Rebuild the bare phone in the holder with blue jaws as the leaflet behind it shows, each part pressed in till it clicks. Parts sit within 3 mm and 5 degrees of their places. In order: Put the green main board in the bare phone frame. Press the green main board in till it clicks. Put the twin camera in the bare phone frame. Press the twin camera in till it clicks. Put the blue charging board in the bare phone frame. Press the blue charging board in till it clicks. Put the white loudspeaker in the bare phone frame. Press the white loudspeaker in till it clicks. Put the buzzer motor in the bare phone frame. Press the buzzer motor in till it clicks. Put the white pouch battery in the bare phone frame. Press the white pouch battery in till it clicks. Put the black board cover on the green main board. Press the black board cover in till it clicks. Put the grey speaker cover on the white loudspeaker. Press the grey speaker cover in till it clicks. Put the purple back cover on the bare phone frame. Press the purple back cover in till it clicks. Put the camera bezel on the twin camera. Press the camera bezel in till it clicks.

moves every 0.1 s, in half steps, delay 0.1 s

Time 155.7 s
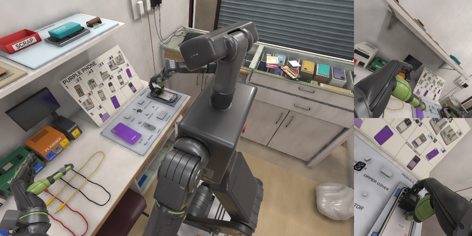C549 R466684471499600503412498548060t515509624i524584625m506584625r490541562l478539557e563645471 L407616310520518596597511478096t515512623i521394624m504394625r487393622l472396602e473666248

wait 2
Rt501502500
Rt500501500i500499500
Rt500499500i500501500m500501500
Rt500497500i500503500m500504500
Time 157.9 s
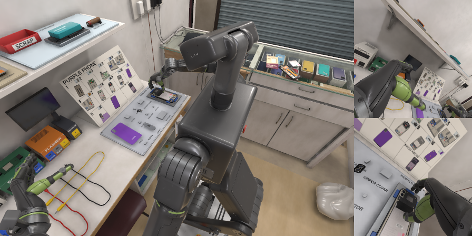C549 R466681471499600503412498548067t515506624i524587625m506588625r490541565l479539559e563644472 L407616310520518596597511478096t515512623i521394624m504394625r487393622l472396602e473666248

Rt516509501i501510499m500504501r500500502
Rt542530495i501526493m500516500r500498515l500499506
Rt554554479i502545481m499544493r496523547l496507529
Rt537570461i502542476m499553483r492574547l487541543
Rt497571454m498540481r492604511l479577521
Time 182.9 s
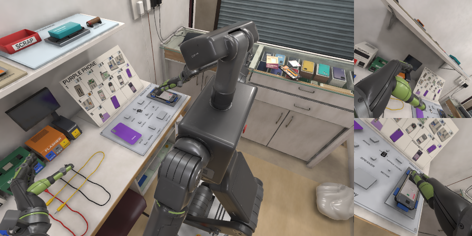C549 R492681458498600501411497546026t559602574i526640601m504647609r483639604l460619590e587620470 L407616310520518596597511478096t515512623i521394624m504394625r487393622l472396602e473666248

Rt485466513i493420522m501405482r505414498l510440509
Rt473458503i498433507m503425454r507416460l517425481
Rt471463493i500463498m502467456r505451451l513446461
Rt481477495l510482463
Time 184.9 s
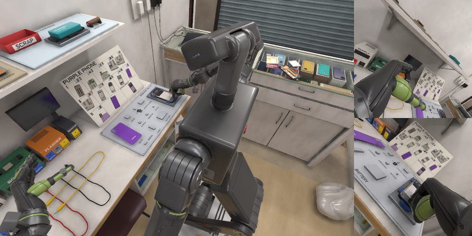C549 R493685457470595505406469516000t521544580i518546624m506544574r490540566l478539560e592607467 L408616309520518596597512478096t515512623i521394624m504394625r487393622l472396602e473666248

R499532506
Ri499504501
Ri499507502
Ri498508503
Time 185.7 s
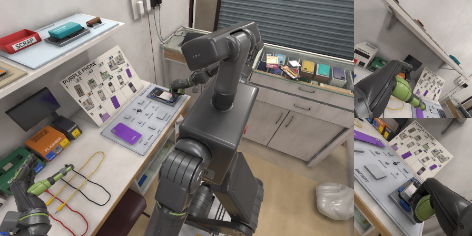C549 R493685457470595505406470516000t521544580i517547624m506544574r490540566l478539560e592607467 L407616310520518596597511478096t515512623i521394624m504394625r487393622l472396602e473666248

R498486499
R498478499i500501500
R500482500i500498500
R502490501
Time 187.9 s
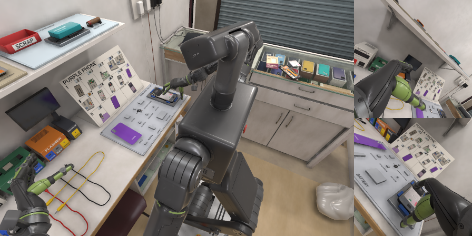C549 R490681454472596503405472511096t515491624i524602626m506605625r490540566l478539560e592605467 L407616310520518596597511478096t515512623i521394624m504394625r487393622l472396602e473666248

R441490445499470493500i500499499m500495500
R435492438500466491500e454636510
R429492428500462491500
R425492423500460491500t500501500i500508498
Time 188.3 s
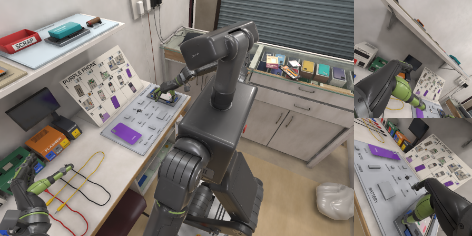C549 R477679441478597498403477490087t515495625i523595627m506599625r490540566l478539560e585627470 L407616310520518596597511478096t515512623i521394624m504394625r487393622l472396602e473666248

R424494421500458491500t500505501i500506499m500498500r500501498l501501498
R423496422502458492500t500500499i501503499m501500500r500501500l500501500
R425498423502460492500i501499499r500500501
R427500424504462493500t500499500i500501500m500499500r500500501l500500501
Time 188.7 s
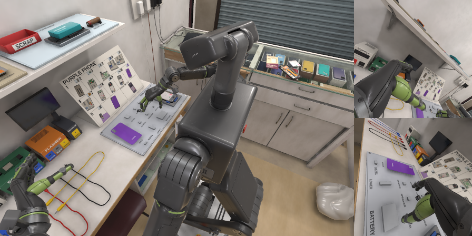C549 R463678427485599494408484464086t515498625i523600626m506598625r490541565l479539559e560649470 L407616310520518596597511478096t515512623i521394624m504394625r487393622l472396602e473666248

R427502424504462493500t500498500i500500499m499500500
R427504424504462493500i500498500
R427506422505460496500i500500499m500501500
R428508425505462496500i500499500
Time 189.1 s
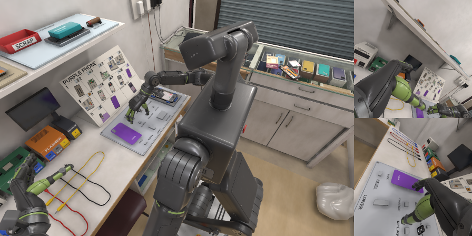C549 R444680408494600494424491435088t515495624i524599626m506598625r490541566l478539560e531655463 L407616310520518596597511478096t515512623i521394624m504394625r487393622l472396602e473666248

R431510429505464496500
R442508439505468496500i500499500
R458506451504476497500
R476504472502486501500
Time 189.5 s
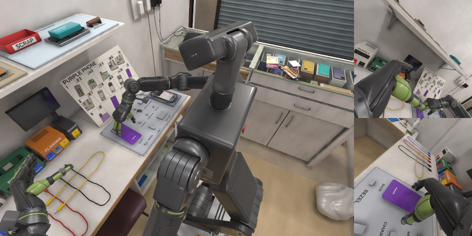C549 R430682394499600497443497418088t515495624i524598625m506598625r490541566l478539560e509654451 L407616310520518596597511478096t515512623i521394624m504394625r487393622l472396602e473666248

R494502490501494503500
hold
R504498502
hold
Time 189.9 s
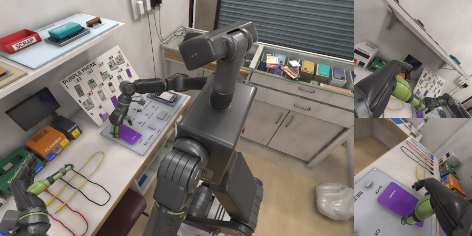C549 R428683391499600498447498415088t515495624i524598625m506598625r490541566l478539560e504653447 L407616310520518596597511478096t515512623i521394624m504394625r487393622l472396602e473666248

hold
R505512503500504500500
R511524505502506501500
R511528505
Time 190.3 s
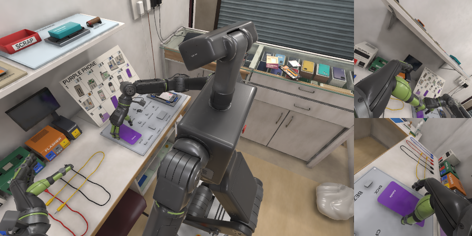C549 R428685392499600498445498416088t515495624i524598625m506598625r490541566l478539560e505653447 L407616310520518596597511478096t515512623i521394624m504394625r487393622l472396602e473666248

R506522501
R503512499
hold
hold
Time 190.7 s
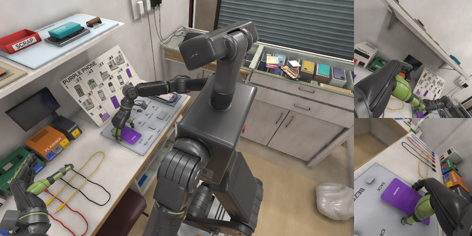C549 R429689392498600499445498417088t515495624i524598625m506598625r490541566l478539560e507656447 L407616310520518596597511478096t515512623i521394624m504394625r487393622l472396602e473666248

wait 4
R504496502
hold
hold
hold
Rt500505500i500494500m500495500
hold
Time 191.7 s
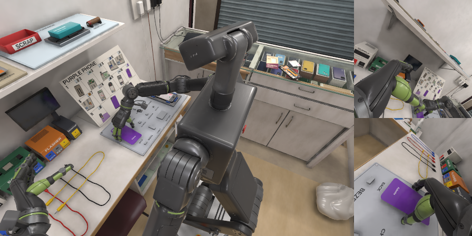C549 R429689392498600499445498417088t515495624i524598625m506598625r490541566l478539560e507656447 L407616310520518596597511478096t515512623i521394624m504394625r487393622l472396602e473666248

Rt500505500i500495500m500495500
Rt500505500i500496500m500495500
Rt500501500i500498500m500499500
Rt500506501i500496501m500497500r500500498l501500498
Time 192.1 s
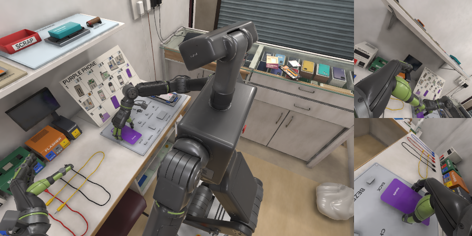C549 R429689392498600499445498417076t516501624i524591625m506592625r490541566l478539560e507656447 L407616310520518596597511478096t515512623i521394624m504394625r487393622l472396602e473666248

Rr500500497
Rt500506500i500496500r500500497l501500497
Rr500500497
Rr500500497l500500498
Rr500500497l500500498
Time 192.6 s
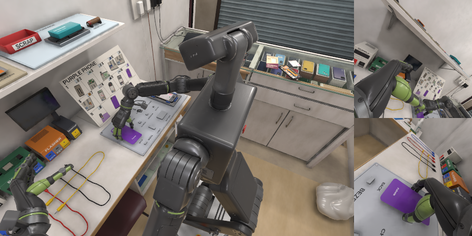C549 R429689392498600499445498417073t515503625i524590625m506591625r490540563l479539557e507656447 L407616310520518596597511478096t515512623i521394624m504394625r487393622l472396602e473666248

hold
Rr500501498l500501498
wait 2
R502492501
R502486501
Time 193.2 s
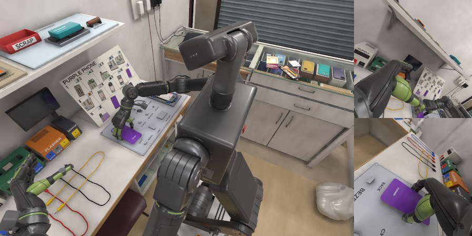C549 R429689392498600499445498417073t515503624i524590625m506591625r490541559l478540554e507656447 L407616310520518596597511478096t515512623i521394624m504394625r487393622l472396602e473666248

R503480499
R504478500
R504476502
R501482503
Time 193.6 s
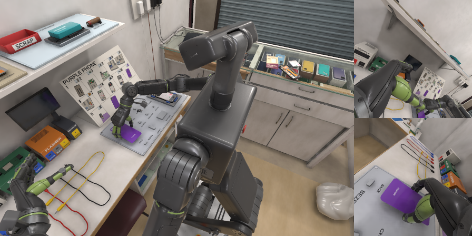C549 R429685392498600499445498417073t515503624i524590625m506591625r490541559l478540554e506655448 L407616310520518596597511478096t515512623i521394624m504394625r487393622l472396602e473666248

R502490501
hold
hold
hold
R516492522
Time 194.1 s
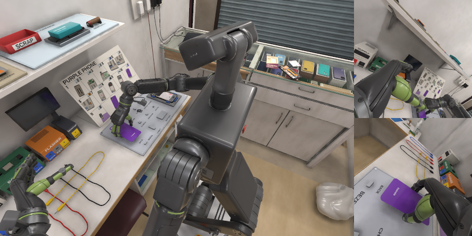C549 R429683392498600499445498417073t515503624i524590625m506591625r490541559l478540554e506654448 L407616310520518596597511478096t515512623i521394624m504394625r487393622l472396602e473666248

R530488547
R542484567498498499500
R549482579498496499500
R553482586
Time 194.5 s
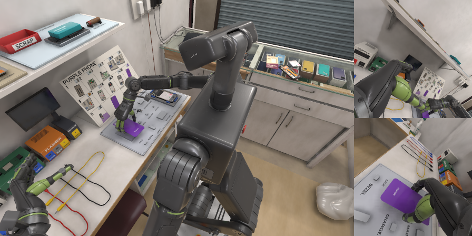C549 R434681400498600499445498416073t515503624i524590625m506591625r490541559l478540554e512653454 L407616310520518596597511478096t515512623i521394624m504394625r487393622l472396602e473666248

R555484586500498500500
R555488585500496500500
R555488585e561478538
R555490585501496498500t502505501r500501500
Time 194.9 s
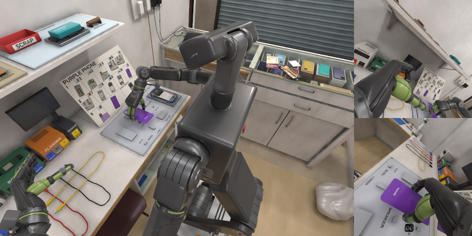C549 R446678419498600498447497415073t515503624i524590625m506591625r490541559l478540554e525651463 L407616310520518596597511478096t515512623i521394624m504394625r487393622l472396602e473666248

R555492586
R555496586500498500500
R555498586500498500500
R555500586500496500500t499505500i499497500
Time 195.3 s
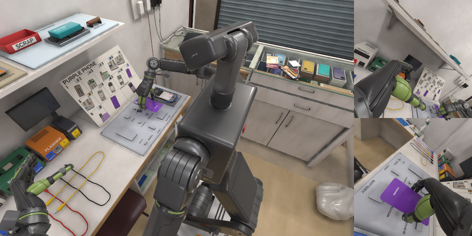C549 R457677438498600499449498414073t517502625i524590625m506591625r490542559l478540554e539647470 L407616310520518596597511478096t515512623i521394624m504394625r487393622l472396602e473666248

R553502586
R552504583500498500500
R550504577500498500500
R542504562501498498500
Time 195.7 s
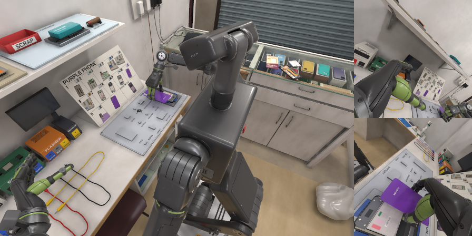C549 R468678456498600498450498413073t516503625i523590625m506591625r490542559l478540554e550643472 L407616310520518596597511478096t515512623i521394624m504394625r487393622l472396602e473666248

R529504544501498498500
R516502522
hold
R503498499
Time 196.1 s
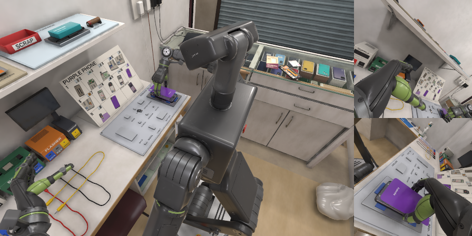C549 R474679467499600498452498413073t516502625i523590625m506591625r490542559l478540554e555642473 L407616310520518596597511478096t515512623i521394624m504394625r487393622l472396602e473666248

hold
hold
hold
R501498498
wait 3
R506508496499498502500
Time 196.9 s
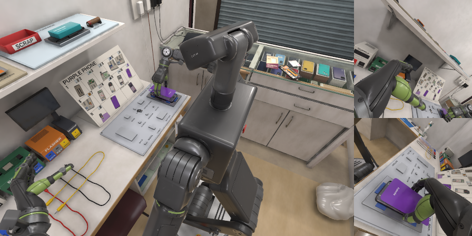C549 R474679466499600499451498413073t516502625i523590625m506591625r490542559l478540554e555642473 L407616310520518596597511478096t515512623i521394624m504394625r487393622l472396602e473666248

R511516492
R511520492501498503500
R510520494
R506518496
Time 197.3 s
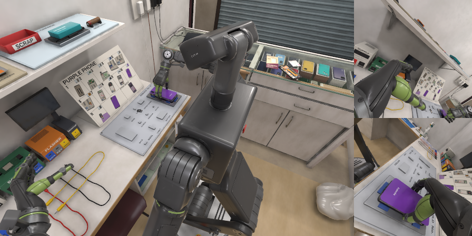C549 R476682465498600499453498412073t516503625i523590625m506591625r490542559l478540554e557642473 L407616310520518596597511478096t515512623i521394624m504394625r487393622l472396602e473666248

R504514497
R503506499e502496501
hold
hold
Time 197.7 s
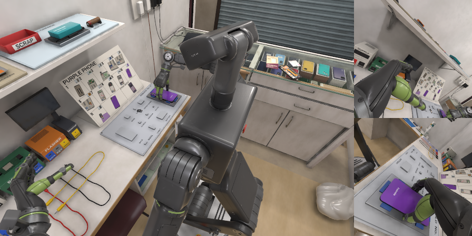C549 R476685465498600499453498412073t515502625i523590625m506591625r490542559l478540554e558643472 L407616310520518596597511478096t515512623i521394624m504394625r487393622l472396602e473666248

hold
Rt500503500i500499500m500499500
Rt500501500i500500501m500500501
Rt500498500i500502500m500502500
Rt500496500i500504500m500504500
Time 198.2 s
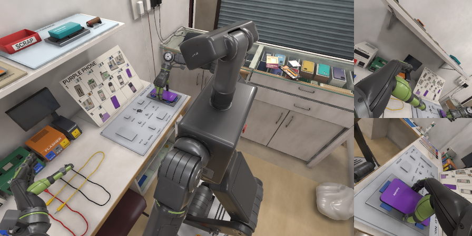C549 R476685465498600499453498412074t515502624i523591626m506591626r490542559l478540554e558643472 L407616310520518596597511478096t515512623i521394624m504394625r487393622l472396602e473666248

hold
Rt500499500i500504500r500500502l500500501
Ri500502500l500500502
hold
R503494499r500500502l500500502
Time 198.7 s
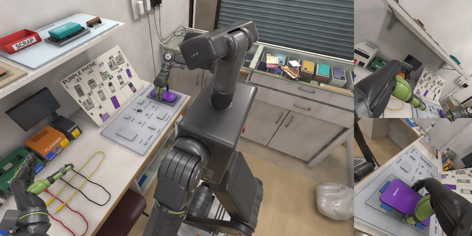C549 R476685465498600499453498412082t515498624i523596625m506595626r490542561l478540555e558643472 L407616310520518596597511478096t515512623i521394624m504394625r487393622l472396602e473666248

R503488499
R500480500r500500502l500500502
R500476500r500500502
R503480499l500500502
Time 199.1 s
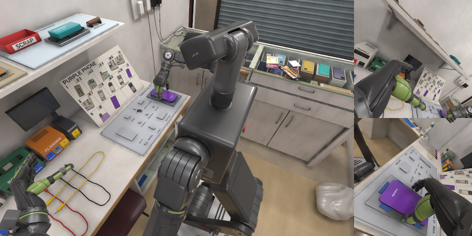C549 R476682465497600499453498412082t515499624i523596625m506595626r490542563l478540557e558642473 L407616310520518596597511478096t515512623i521394624m504394625r487393622l472396602e473666248

Rr500500502
Rr500499501
Rr500499501l501499501
Rr500499501
Rt505502501i501502499m500501500
Rt530519500i501514496m500510500r500498507l500500501
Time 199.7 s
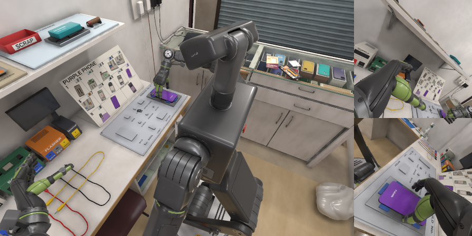C549 R476681465498600499453498412082t515499624i523596625m506595626r490541565l479539559e558641473 L407616310520518596597511478096t515512623i521394624m504394625r487393622l472396602e473666248

Rt553546488i502528489m500527497r498507532l499500516
Rt550570469i502536481m499547485r494547553l492521540
Rt518579455i502530479m498541482r491592532l483565536
Rt487562460m498523485r492589501l480578508
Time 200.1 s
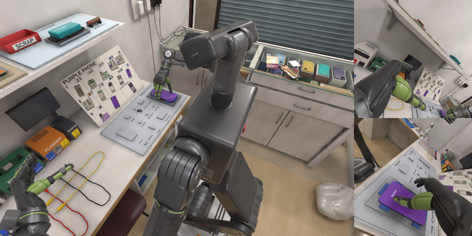C549 R476681465498600499453498412068t569541613i525624614m506625622r488550603l478541580e558641473 L407616310520518596597511478096t515512623i521394624m504394625r487393622l472396602e473666248

Rt478534479m499510491r499552481l487558485
Rt490510494i499498502m500504496l497522486
Rt497495505i493477518m499480514r502495503
Rt494480512i490445528m499431518r503452517l502484510
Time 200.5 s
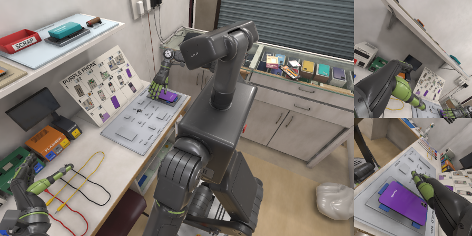C549 R476681465498600499453498412029t559601575i527641600m504650606r481637605l459619590e558641473 L407616310520518596597511478096t515512623i521394624m504394625r487393622l472396602e473666248

Rt484466512i493422520m501402486r506412495l510442512
Rt473457502i497438507m503423456r507419461l517423483
Rt471462493m502466457r505456448l514443460
Rt480475494r502489467l510479465
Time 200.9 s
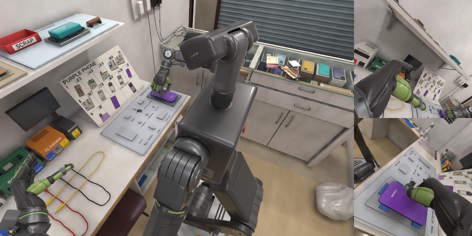C549 R476681465498600499453498412000t542570588i516564628m505550599r488551599l468559598e558641473 L407616310520518596597511478096t515512623i521394624m504394625r487393622l472396602e473666248

Rt490491498i500496499m500498493
Rt497497499i500496499m500500495l501500495
R502500501494500504500t498498498i500496499r500500499l500500496
R504504506479500510500t499498499
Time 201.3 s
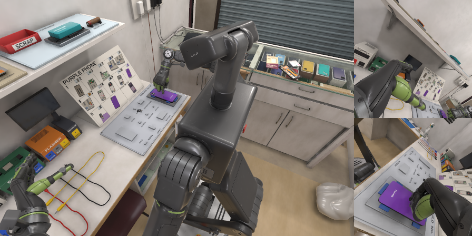C549 R476681465498600499453498412000t522546582i517552626m506543576r490540567l477538563e558641473 L407616310520518596597511478096t515512623i521394624m504394625r487393622l472396602e473666248

R505508512469500516500t499499499i500497499
R506510514467500517500
R506512510476500512500i500499500
R504514502488498505500
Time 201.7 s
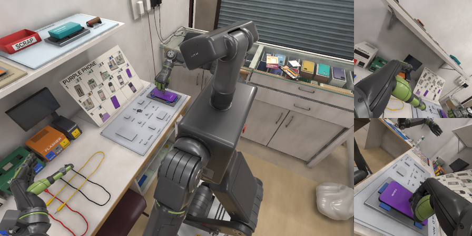C549 R476682467488597480454476414000t521544581i517548625m506544575r490540566l477538560e558645472 L407616310520518596597511478096t515512623i521394624m504394625r487393622l472396602e473666248

R503512499
R503514499
R503520499
R503526499
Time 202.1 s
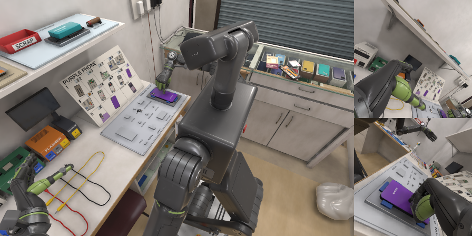C549 R477684467485595474456470415000t521544581i517547624m506544575r490540566l478538560e558646471 L407616310520518596597511478096t515512623i521394624m504394625r487393622l472396602e473666248

R503528499
R503530499i500502501
R503530499
hold
hold
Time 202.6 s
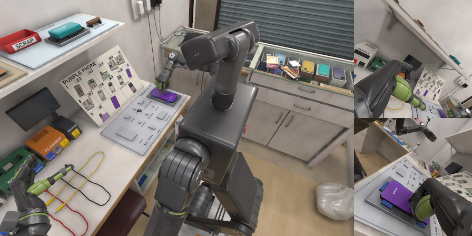C549 R477684467485595474456470416000t521544581i517547624m506544575r490540566l478538560e558647471 L407616309520518596597511478096t515512623i521394624m504394625r487393622l472396602e473666248

Ri499502501
R501526498
R501516498
R501504498502500496500i499503501
R501494498
R501486498
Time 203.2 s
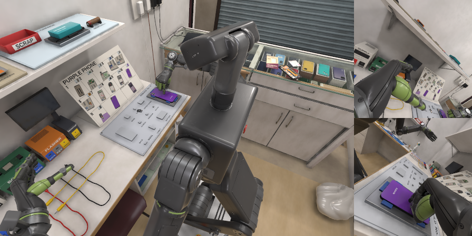C549 R477684467486596474455470415000t521544581i517547624m506544575r490540566l478538560e558646471 L407616310520518596597511478096t515512623i521394624m504394625r487393622l472396602e473666248

R503478499i500501500
R503480499i500498500
hold
hold
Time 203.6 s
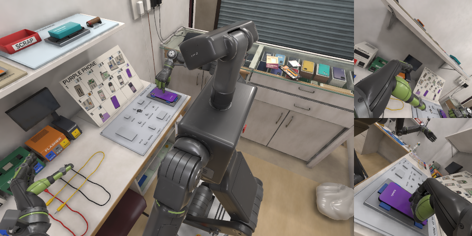C549 R477681467486596474455471415000t521544581i517549625m506544575r490540566l478538560e558645471 L407616310520518596597511478096t515512623i521394624m504394625r487393622l472396602e473666248

hold
Rt500500502i500504501
Rt499499515i498518504
Rt497483537i497539504
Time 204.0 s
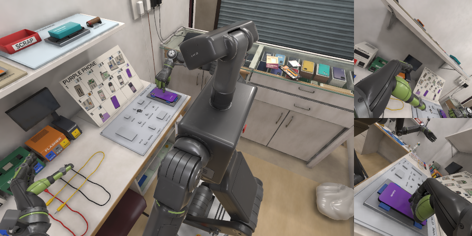C549 R477681467486596474455471415000t521544582i517548625m506544575r490540566l478538560e558645471 L407616310520518596597511478096t515512623i521394624m504394625r487393622l472396602e473666248

Rt495455540i498550500l501500500
Rt496449525i500541495
Rt497462506
Rt498477497
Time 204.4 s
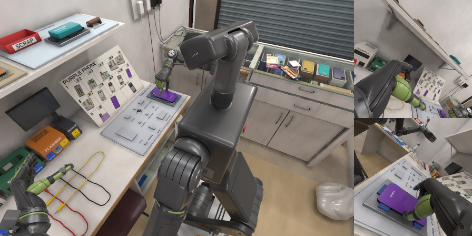C549 R476680467486596475455471415056t516500626i515599626m506544575r490540566l478538560e558645471 L407616310520518596597511478096t515512623i521394624m504394625r487393622l472396602e473666248

Rt499492498l501501500
hold
hold
R484494483503496499500t500512501i499489500
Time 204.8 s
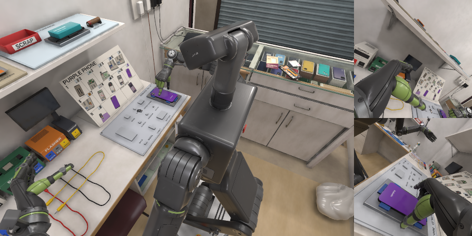C549 R477681467486596474455471415070t515487623i516601625m506544575r490540566l479539560e558645471 L407616310520518596597511478096t515512623i521394624m504394625r487393622l472396602e473666248

R464490466506494496500e465500502
R444492451510490494500t500513500i500490498e446502499
R433496443512488495500t500511495i500491487
R429500437513486496500t500513488i501489482
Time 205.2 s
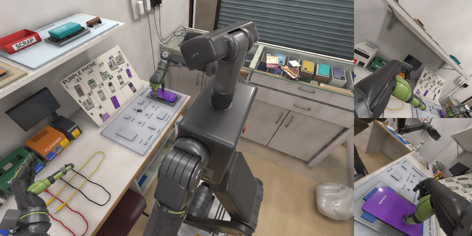C549 R468680459491597479459477412050t515501624i515588624m506544575r490540566l479539560e551646471 L407616310520518596597511478096t515512623i521394624m504394625r487393622l472396602e473666248

R429504437514486494500t501512484i501490486
R429510437514486494500t501510488i502490494
R431514438513486496500t501512493i501490499
R434518439513488497500t501510498i501495500
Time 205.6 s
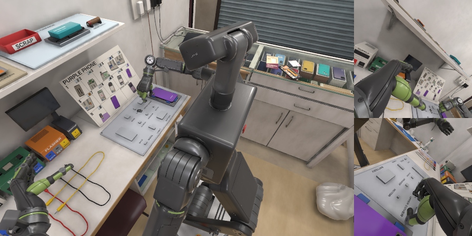C549 R452682446497599489469488406027t516517608i517573608m506544575r490540566l479539560e533648467 L407616310520518596597511478096t515512623i521394624m504394625r487393622l472396602e473666248

R439522444513488497500t500504499i500496500
R453520456510490498500i500497500
R468516470507494499500t500499500
R487508486504496502500t501503500
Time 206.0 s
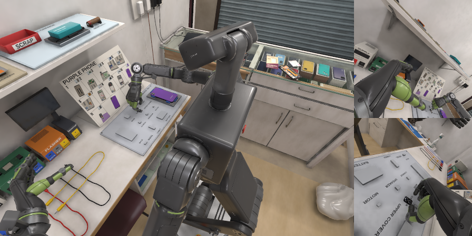C549 R440687435500600497476497403017t516523606i517568608m506544574r490540566l479539560e517648460 L407616310520518596597511478096t515512623i521394624m504394625r487393622l472396602e473666248

Rt501500500i500498499
Rt500502499i500496498m501500498r500500498l500500498
Ri500499500m501500500r500500499l500499500
R501498498t500503499i500498499m500500498r500500498l500500499
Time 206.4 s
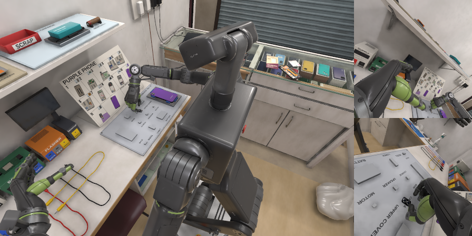C549 R439687435499600498477498403014t517525606i518565607m506544573r490540565l479539559e514648459 L407616310520518596597511478096t515512623i521394624m504394625r487393622l472396602e473666248

Rt500501501i499502501m500500501r500500501l500500501
R506506501500504500500
R517518502502508501500i500502501
R520526501502508501500e525510508
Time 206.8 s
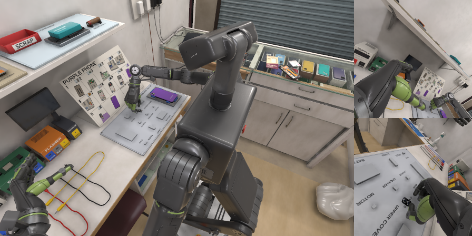C549 R439689434499600498475498403013t517527607i517567608m507544574r490540566l478539559e515649459 L407616310520518596597511478096t515512623i521394624m504394625r487393622l472396602e473666248

R513528502
R506522501500502500500
hold
hold
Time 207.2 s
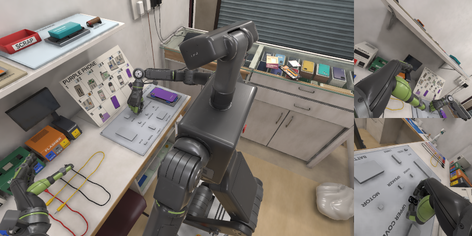C549 R441693434499600498472498404014t517527606i518567608m507544574r490540566l478539560e519651460 L407616310520518596597511478096t515512623i521394624m504394625r487393622l472396602e474666248

hold
Rt500506500i500495500
R502500501t500510500
Ri500495500
Rt501501500i501495500
